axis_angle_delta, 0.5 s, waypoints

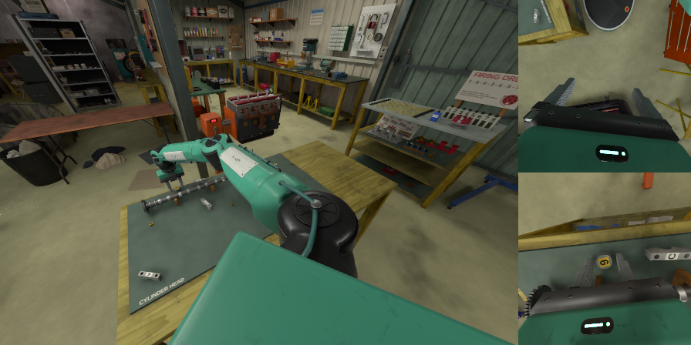R 756 -501 40, 0 0 -100, -50 -86 0, 44. L 377 297 573, -1 0 -100, -57 82 0, 110. Base. Head -66 38. Camera 91 -79 664, 32 -71 -62, -91 -41 0

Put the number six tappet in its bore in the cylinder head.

right position: 0.0 -0.1 0.0; gripper: 0.0
left position: 0.0 0.0 0.0
base: 0.0 0.0 0.0
head: 0.1 0.0
